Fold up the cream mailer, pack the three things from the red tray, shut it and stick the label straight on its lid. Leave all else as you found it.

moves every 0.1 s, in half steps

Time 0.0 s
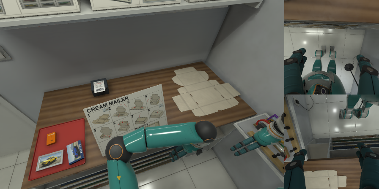C549 R617644297500600501404500472126t500425646i512574647m488574647e680622275 L551661294499600500596501529126t500575645i512426647m488426647e479615282

hold
E499510
E497535
E494565
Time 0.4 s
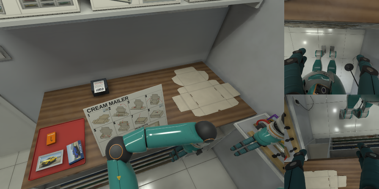C549 R617644297500600501404500472126t500425646i512574647m488574647e680622275 L551661294499600500596501529126t500575645i512426647m488426647e479615282

E493586
E493586
E494565
hold
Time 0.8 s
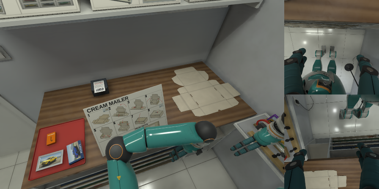C549 R617644297500600501404500472126t500425646i512574647m488574647e680622275 L551661294499600500596501529126t500575645i512426647m488426647e479615282

hold
hold
hold
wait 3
R500496500 L500496500
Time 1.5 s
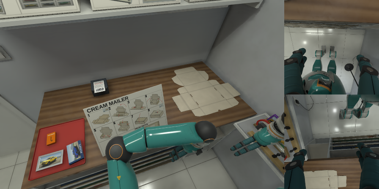C549 R617644297500600501404500472126t500425646i512574647m488574647e680622275 L551661294499600500596501529126t500575645i512426647m488426647e479615282

R500484500e501484496 L500484500e502496501
R499470498e502468493 L500470500e502486501
R499458498502500499500e503454489 L499458498502500499500e503472497
R499448498e500444484 L499448498e505464495
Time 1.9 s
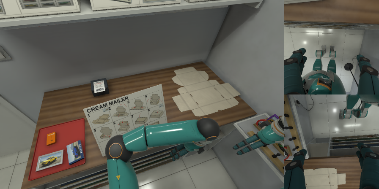C549 R617638296500600501404500472126t500425646i512574647m488574647e680615274 L551655294499600501596500529126t500575645i512426647m488426647e480611282

R499454498e500450484 L502454499e507466494
R500468500500500500500e503460489 L502468499e505472496
R500466500e505456486 L500468500501500502500e503468495
R499458498e505444480 L500456500e504458491
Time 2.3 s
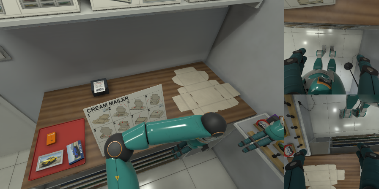C549 R617629296500600502404500472126t500425646i512574647m488574647e680604271 L551646294499600501596501528126t500575645i512426647m488426647e481604281

R499454498501500502500e503436474 L499454498502500499500e503454487
R499456498e502434470 L499456498e500454485
R501458498502500499500e502434468 L500460500e502456485
R500462500e500432469 L500462500e504458484
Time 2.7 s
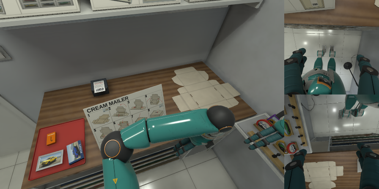C549 R617619296499600502404500472126t500425646i512574647m488574647e680590264 L551636294499600502596500528126t500575645i512426647m488426647e481594278

R500460500e498424463 L500460500e505456482
R499460498e496416455 L500460500e505454480
R500460500e491410451 L500462500e506456476
R499470502498500501500e484408450 L498472501e506462476
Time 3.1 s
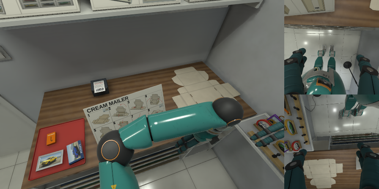C549 R618610296500600502404501472126t500425646i512574647m488574647e679571255 L551627294499600502596501528126t500575645i512426647m488426647e482584273

R497484505e480416458 L499486502498500501500e506472476
R498498507498500501500e486454481 L499502504496500499500
R499504504498500501500e496490499 L501506504
hold
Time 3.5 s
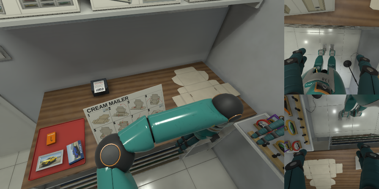C549 R617609296500600500404500472126t500425646i512574647m488574647e675559250 L551626294499600499596501528126t500575645i512426647m488426647e483582270

R500494500
hold
hold
hold
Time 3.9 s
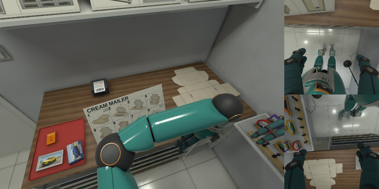C549 R617609296500600500404500472126t500425646i512574647m488574647e676560250 L551626294499600500596501528126t500575645i512426647m488426647e483581270

R500500506502502501500
R501502512505504503500
R502502516507506504500
R504504522508508506500e508508498
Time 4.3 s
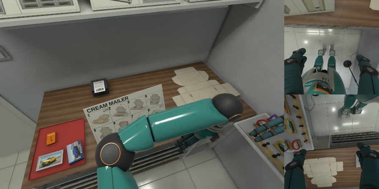C549 R617609299498600504403499474126t500425646i512574647m488574647e676561250 L551626294499600500596501528126t500575645i512426647m488426647e483581270

R504506528510510508500e509508495
R503506534513510511500e511510495
R502508539516512512500e514516498
R502508545518514512500e515518500 L500500500
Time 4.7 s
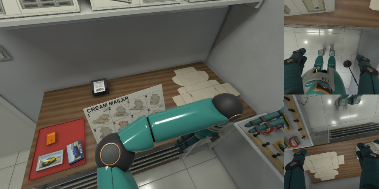C549 R618611306491599513402494482126t500425646i512574647m488574647e679563250 L551625294499600500596501528126t500575645i512426647m488426647e483581270

R504508551518514514500e515520500
R503508555521514515500e516524500
R502508560523514516500e518526504
R500508562524514518500e516528506
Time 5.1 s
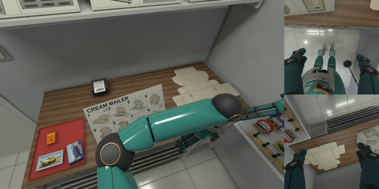C549 R618613319483594529402485491126t500425646i512574647m488574647e682568250 L551626294499600500596501528126t500575645i512426647m488426647e483581270

R499508566526514518500
R502514574528516517500e513530511
R505512579529516515500e511528511
R510516582532516512500e508524512
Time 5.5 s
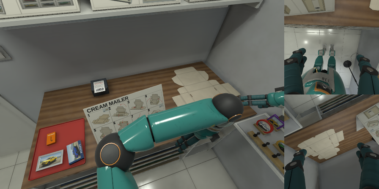C549 R619615335475584549404473497126t500425646i512574647m488574647e685575253 L551625294499600500596501528126t500575645i512426647m488426647e483581270

R513520579534516509500e505520511
R511516572533514508500e505516509
R507518562533510506500e503516512
R500522554531504506500e503516510
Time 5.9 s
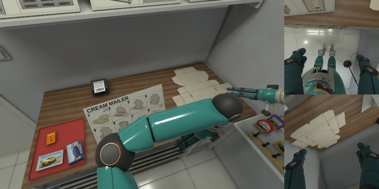C549 R621619351476568569405468499126t500425646i512574647m488574647e686580256 L551626294499600500596501528126t500575645i512426647m488426647e483581270

R491520544531498506500
R481520536531490506500
R469512529532482504500e502518514
R458500520533474499500e501514512
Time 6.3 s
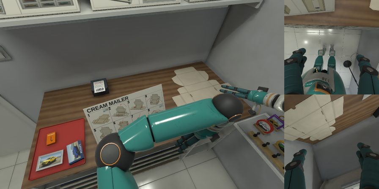C549 R617623359468550580407466484126t500425646i512574647m488574647e686584259 L551626294499600500596501528126t500575645i512426647m488426647e483581270

R448478514540464493500e499508511
R444460507547456483500e498504509
R439448498555448475500
R439440488563444464500
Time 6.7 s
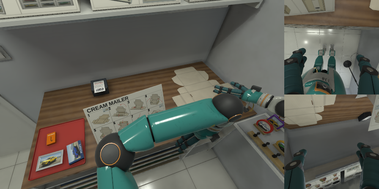C549 R604615361445527579417488446126t500425646i512574647m488574647e686586261 L551625294499600500596501528126t500575645i512426647m488426647e483581270

R442448477563444458500
R447460467564444454500
R452478459562444452500
R461496455557444449500
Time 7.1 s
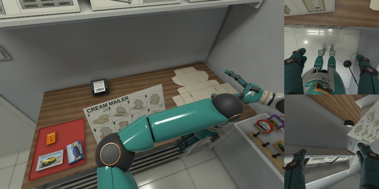C549 R591607353422517560451544424126t500425646i512574647m488574647e685586262 L551626294499600500596501528126t500575645i512426647m488426647e483581270

R470514452554446446500
R481528453553448444500
R492540456549448445500
R506546461547448444500
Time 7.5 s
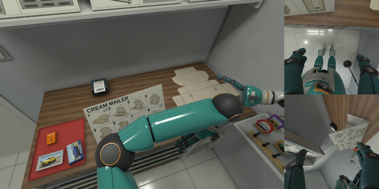C549 R587613342413534535507580441126t500425646i512574647m488574647e685586264 L551626294499600500596501528126t500575645i512426647m488426647e483581270

R518550468542452443500
R531552475538454442500
R541552483534456443500e494494508
R551548490531460446500e494494508
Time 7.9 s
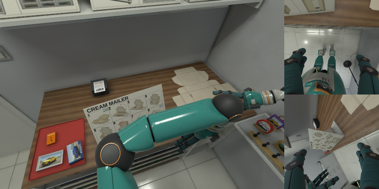C549 R594625336424562519558578477126t500425646i512574647m488574647e684586266 L551626294499600500596501528126t500575645i512426647m488426647e483581270

R557542497527464447500e495494505
R561540502521468449500
R562532506518472452500
R562526508515476456500
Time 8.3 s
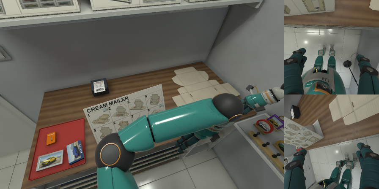C549 R608634336448584515585552507126t500425646i512574647m488574647e683585267 L551625294499600500596501528126t500575645i512426647m488426647e483581270

R560516508512478459500
R556510508509482464500
R550508509508486469500
R544506509507490471500e493490504
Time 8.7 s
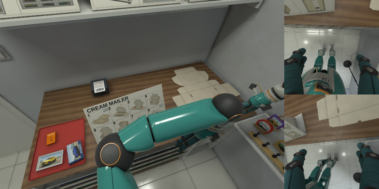C549 R621637338470594516594526523126t500425646i512574647m488574647e682585268 L551626294499600500596501528126t500575645i512426647m488426647e483581270

R537502506504492476500e495490504
R530498504504492482500
R523500502503494487500
R515500502502498491500
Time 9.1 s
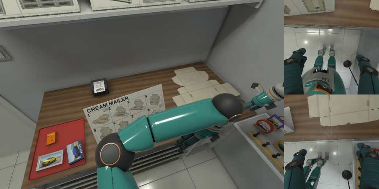C549 R628637339482597517595512529126t500425646i512574647m488574647e682584268 L551625294499600500596501528126t500575645i512426647m488426647e483581270

hold
R500500500499500498500
hold
hold
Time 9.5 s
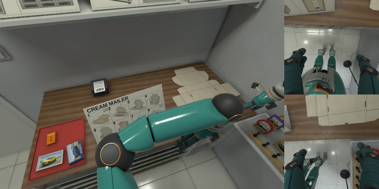C549 R629637339484597517595510529126t500425646i512574647m488574647e681584269 L551625294499600500596501528126t500575645i512426647m488426647e483581270

hold
B505496500
B512489501
B521482501
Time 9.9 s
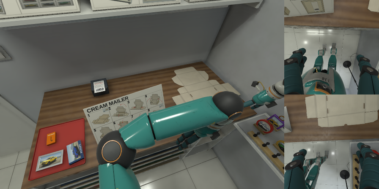C549 R630636343485597518595510529126t500425646i512574647m488574647e683584271 L552625297499600500596500529126t500575645i512426647m488426647e484581273

B528476502
B533471502
B536468502
B537467502
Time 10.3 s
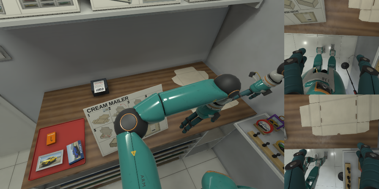C549 R638637361484597517595510530126t500425646i512574647m488574647e690584289 L560625316499600500596501529126t500575645i512426647m488426647e491581289

B537467502
B534469502
B530473502
B524479502
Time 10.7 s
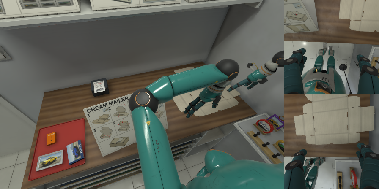C549 R646637380484597517595510530126t500425646i512574647m488574647e698584308 L568626334499600500595501530126t500575645i512426647m488426647e499581307

B517486501
B509493500
hold
hold
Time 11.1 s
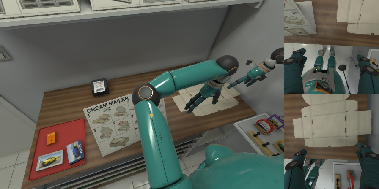C549 R647637384484597517595510531126t500425646i512574647m488574647e700584314 L570626338499600500595501530126t500575645i512426647m488426647e502581313

hold
hold
hold
hold
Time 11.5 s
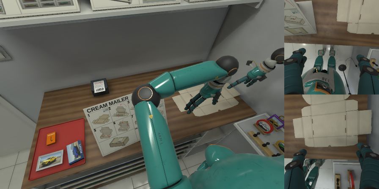C549 R647637384484597517595510531126t500425646i512574647m488574647e700584313 L570626337499600500595501530126t500575645i512426647m488426647e502581312

hold
hold
Lt500502499i500498499m500498499
Lt500509495i500491496m500491496
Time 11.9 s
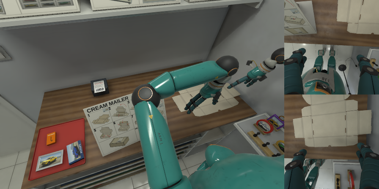C549 R647637383484597517595510531126t500425646i512574647m488574647e700584313 L570625337499600500595501530126t500576645i512425646m488425646e502581312

Lt500518488i500481489m500481489
Lt500523483i500476485m500476485
Lt500520485i500480486m500480486
Lt500511490
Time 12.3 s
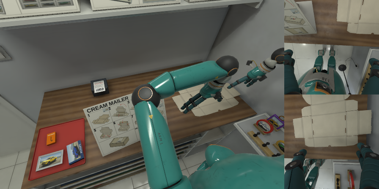C549 R647637383484597517595510531126t500425646i512574647m488574647e700584313 L570625337499600500595501530126t500600628i512401632m488401632e502581312

hold
Li500498498m500498498
hold
Rt500498499i500502499m500502499
Rt500491495i500509496m500509496
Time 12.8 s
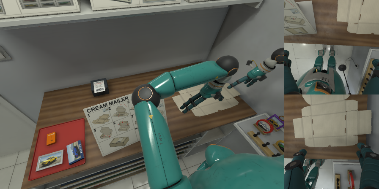C549 R647637383484597517595510531126t500424645i512575646m488575646e700584313 L570625337499600500595501530126t500602626i512398629m488398629e502581312

Rt500482488i500519489m500519489
Rt500477483i500524484m500524484
Rt500481485i500520486m500520486
Rt500489490
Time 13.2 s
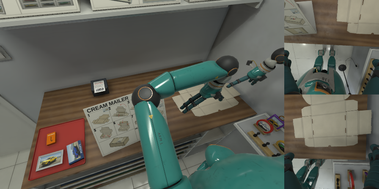C549 R647637383484597517595510531126t500401628i512599631m488599631e700584313 L570625337499600500595501530126t500602626i512398629m488398629e502581312

hold
Ri500502498m500502498
hold
R502504510502500501500t500502502i500499501m500499501 L501506512502500500500t500499500
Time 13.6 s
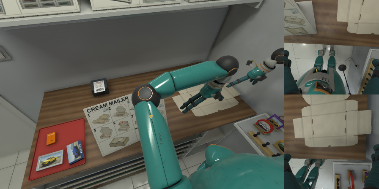C549 R647637384484597517595510531126t500398626i512601629m488601629e700584313 L570626338499600500595501530126t500602626i512398629m488398629e502581313

R508510525505500503500t500510508i500492506m500492506 L504516532508500500500t500493505i500505504m500505504
R512516538507500502500t500505505i500494504m500494504 L506522546512500499500t500497503i500504503m500504503
R513516542507500504500t500505504 L507522552514500498500t500496504i500505503m500505503
R512516540507500504500t500504504i500492505m500492505 L507522552514500498500t500491508i500511507m500511507
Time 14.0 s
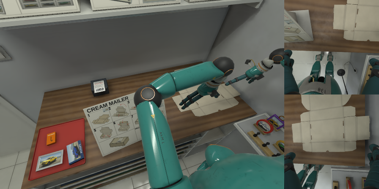C549 R650640392481596521594511531126t500405632i512595634m488595634e700585315 L571630348500600509595498530126t500597630i512403632m488403632e503583314

R512516540509500504500t500505504i500497501m500497501 L507524550514500498500t500495504i500503502m500503502
R512516540509502504500t500510507i500490506m500490506 L507522550515500500500t500499501i500502500m500502500
R512516540509502504500t500505504i500492505m500492505 L507522550515500500500t500497503i500507504m500507504
R512516540509500504500t500510507i500489507m500489507 L507524550514500498500t500490508i500510507m500510507
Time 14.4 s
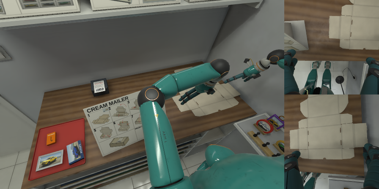C549 R652644401479594528594512531126t500413638i512585640m488585640e699587318 L572635359500598519595494529126t500592635i512410636m488410636e506586315

R514516540509500504500t500506503i500494503m500494503 L505524550514500498500t500489508i500512508m500512508
R512514540507500504500t500502501i500498501m500498501 L505524550514500498500t500487508i500512508m500512508
R512514540507500504500t500503502i500497502m500497502 L507522550514500498500t500494503i500505502m500505502
R513516542509500504500t500508505i500491505m500491505 L507522552514500498500t500487506i500510504m500510504
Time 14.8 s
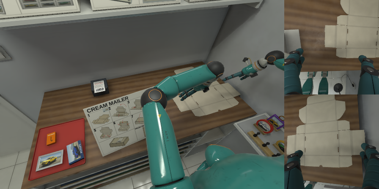C549 R655647409476591533594513532126t500418641i512580643m488580643e697590321 L573640371501596528595491528126t500579643i512422644m488422644e509589316

R512516540509502504500t500510505 L507524552512500499500t500497502i500505503m500505503
R514516540509502502500t500510503i500490503m500490503 L505524550512498499500t500493502i500508503m500508503
R512516540509500502500t500507501i500493501m500493501 L507524550515500500500t500494500i500508501m500508501
R512514540509500504500t500505500i500489500m500489500 L507522550515500500500t500492500i500512500m500512500
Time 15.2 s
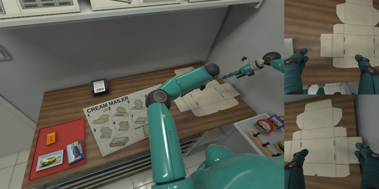C549 R658650418474588538593513533121t500430646i512568647m488568647e695593324 L575645382501593537595488528120t500569646i512432647m488432647e513593317

R512516540509500504500t500503500i500495500m500495500 L507522550514500498500t500492500i500504500m500504500
R514516540507500504500t500509500i500490500m500490500 L505522550514500498500t500491500i500509500m500509500
R512516540507502504500t500509500i500496500m500495500 L507524550514500498500t500492500i500504500m500504500
R512516540509502504500t500509500i500490500m500490500 L507524550514500498500t500493500i500511500m500511500
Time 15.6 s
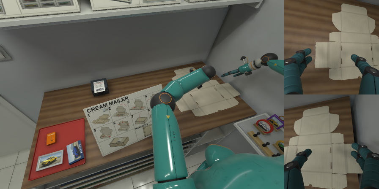C549 R660654427471585543593515533102t500439646i512559647m488559647e692597328 L576650393502589546595484526101t500559646i512441647m488441647e518597318

R512516540509500504500t500507500i500496500m500496500 L507524550514500498500t500494500i500504500m500504500
R512516540509500504500t500507500i500490500m500490500 L507524550515500500500t500494500i500510500m500510500
R512518540509502504500t500507500i500496500m500495500 L505524550515500500500t500494500i500504500m500504500
R507524535509502502500t500507500i500489500m500490500 L504526548514500498500t500494500i500511500m500511500
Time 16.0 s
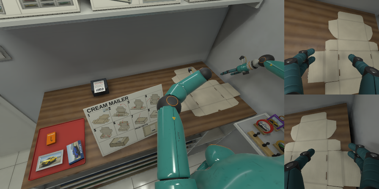C549 R663658436469581549593515534086t500448646i512551647m488550647e688603333 L578655405502584555595481524086t500552646i512449647m488449647e525602319

R501534527507500502500t500507500i500495500m500495500 L501532543514500498500t500493500i500504500m500504500
R495538522507500504500t500507500i500489500m500490500e487522512 L499540535514498498500t500493500i500511500m500511500
R493540520509500504500t500507500i500495500m500495500 L495546528514498498500t500493500i500504500m500504500
R495540520509502504500t500507500i500490500m500490500 L492550525514500498500t500493500i500511500m500511500
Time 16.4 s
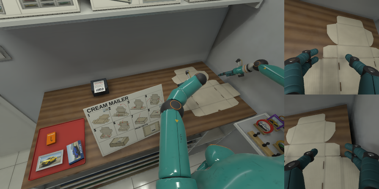C549 R662666441466578553592516536068t500456646i512541647m488541647e685608336 L577664412503578563595478523069t500544646i512458647m488458647e529609318

R494540518507502504500t500507500i500495500m500495500 L492550525514500498500t500493500i500505500m500505500
R496530516507500502500t500504500i500495500m500495500 L494540518510500499500t500497500i500505500m500505500
R498516507t500504500i500497500m500497500 L498518509506500500500t500496500i500504500m500504500
Rt500505499i500496499m500496499 L499502502t500495499i500505499m500505499
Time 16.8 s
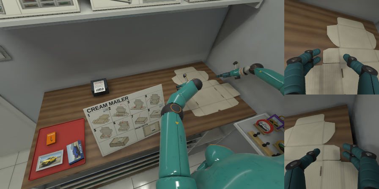C549 R661671444465575556592516536057t500462646i512536647m488536647e682613337 L576671416503573568595476522057t500538646i512464647m488464647e530614318

Rt500515497i500489498m500489498 Lt500484497i500512498m500512498
Rt500504500i500497500m500497500 Lt500496499i500503499m500503499
Rt500498501i500502501m500502501 Lt500502500i500498500m500498500
Rt500494501i500505501m500505501
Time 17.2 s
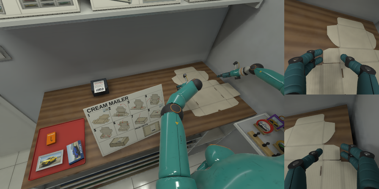C549 R661671443465575556592516536048t500467646i512532647m488532647e682613337 L576671416503573568595476522048t500533645i512468646m488468646e530614318

Li500496501m500496501
R500504502 L500502500
R502522501 L499520502
R505544503 L495540503
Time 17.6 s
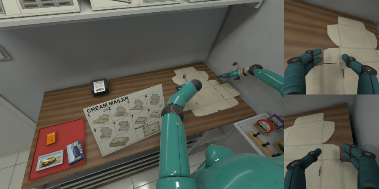C549 R661675443465575556592516536052t500465645i512534647m488534647e682614338 L575674416503573568595476522052t500535645i512466647m488466647e530615318

R509554504 L493546504
R507550504 L493540504
R504536501 L496530501
R500524500 L499518502
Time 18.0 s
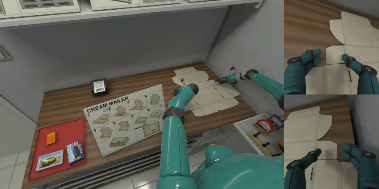C549 R662684444465575556592516536052t500465645i512534647m488534647e678621339 L574681417503573568595476522052t500535645i512466647m488466647e532621317

R500518502 L499514502
R499516502 L500514500
R499510502 L500508500
L500504502
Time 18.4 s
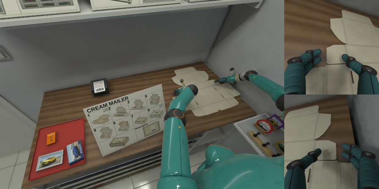C549 R663686444465575557592516536052t500465645i512534647m488533646e677623340 L574683417503573568595476521052t500535645i512466647m488466647e534622316

R498506499m500502501
hold
Rm500502501
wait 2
R496506493m500503501 L508502498m500498501
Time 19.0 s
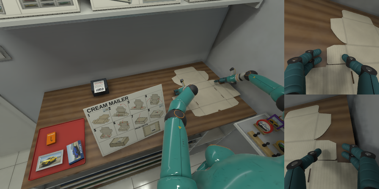C549 R663686444465575557592515536052t500465645i512534647m488533646e677623340 L574683417503573568595477522052t500535645i512466647m488466646e535622316

R492506486 L515502494
R493506481 L518502491500500498500
R493508479496500501500 L520504491
R493508479 L520504491
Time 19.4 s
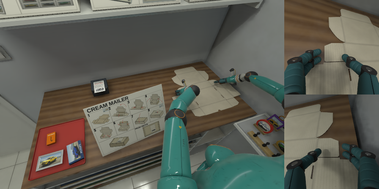C549 R661685441466575557592515536053t500465645i512534647m488536647e682621337 L577683415503573568595477522053t500535645i512466647m488465647e535622316

R491508480497498503500m500499500 L518504489
R485508475497496503500 L507504478500498498500
R478508471496496501500 L495502466498496499500
R475508467496494501500m500498501 L486502460498494499500m500499500
